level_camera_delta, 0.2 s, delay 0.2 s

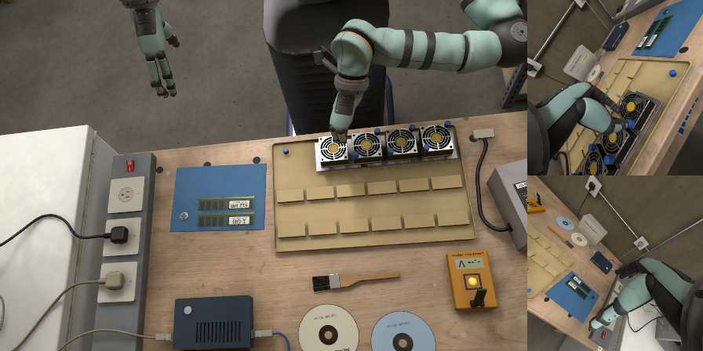R -291 655 497, 0 100 0, -3 0 -100, 81, tips 13 -10 103, 18 89 104, 3 90 105. L -21 938 487, 0 100 0, 30 0 96, 8, tips 12 -25 105, 13 -54 106, 6 -37 62. Camera 1900, -18 90 39, 98 20 0

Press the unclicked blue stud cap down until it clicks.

R500500500 L499511494500500500501t500500500i499500500m500500500
